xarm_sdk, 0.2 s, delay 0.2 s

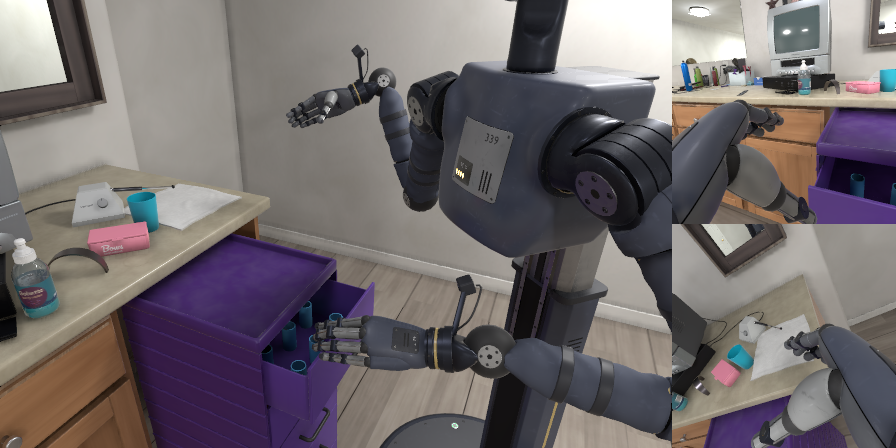R 271 -523 472, 80 42 -43, 43 -90 -9, 96, tips 15 -12 123, 21 106 124, 4 106 125, -13 107 122, -28 104 102. L 364 54 239, 37 -69 -62, -84 4 -54, 96, tips 15 12 123, 21 -106 124, 4 -106 125, -13 -107 122, -28 -104 102. Camera 577 597 738, -29 -85 -44, -94 33 0
right.set_servo_cartesian([270.8, -523.3, 472.2, -168.7, -64.2, 15.5])
right.set_gripper_position(850)
right.move_thumb(14.9, -12.0, 123.1)
right.move_index(21.1, 105.6, 124.2)
right.move_middle(3.9, 106.3, 125.3)
right.move_ring(-12.6, 106.7, 121.6)
right.move_little(-28.1, 104.3, 102.2)
left.set_servo_cartesian([363.7, 54.1, 239.0, -139.2, -34.4, -118.7])
left.set_gripper_position(850)
left.move_thumb(15.1, 12.0, 123.1)
left.move_index(21.1, -105.6, 124.2)
left.move_middle(4.0, -106.2, 125.3)
left.move_ring(-12.5, -106.9, 121.5)
left.move_little(-28.1, -104.4, 102.2)

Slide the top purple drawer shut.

right.set_servo_cartesian([270.8, -523.2, 472.4, -168.8, -64.1, 15.6])
left.set_servo_cartesian([320.2, 44.6, 170.5, -137.3, -18.9, -126.6])
